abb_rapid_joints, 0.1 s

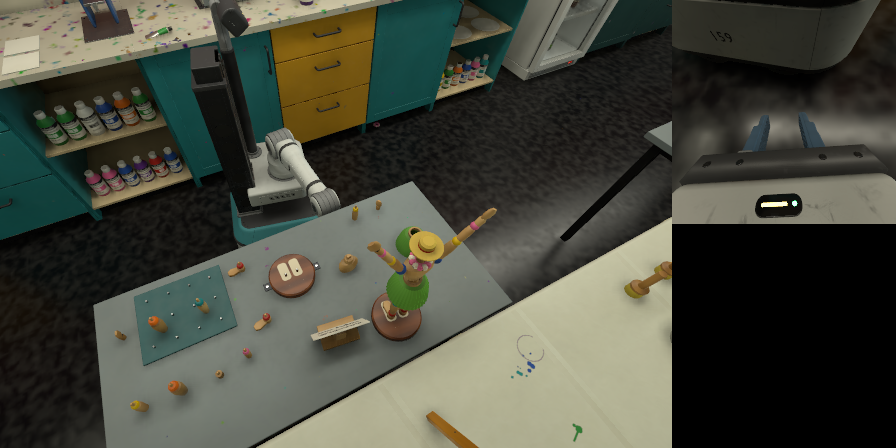R joints 73 84 83 -3 56 1, 159 -363 115, -23 63 -74, 95 32 -3, 41. Torso joints 55. Base. Camera 8 -1187 1662, 15 56 -82, 97 -24 1
MoveAbsJ [73.3,83.6,82.9,-3.0,55.7,1.1], vmax, fine, tool0;
g_MoveTo 41.4;
Set_torso [54.7];
Set_base [0.0,0.0,0.0];

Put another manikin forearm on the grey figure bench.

MoveAbsJ [66.6,83.8,84.5,-13.5,52.5,2.9], vmax, fine, tool0;
Set_base [0.1,0.0,0.0];
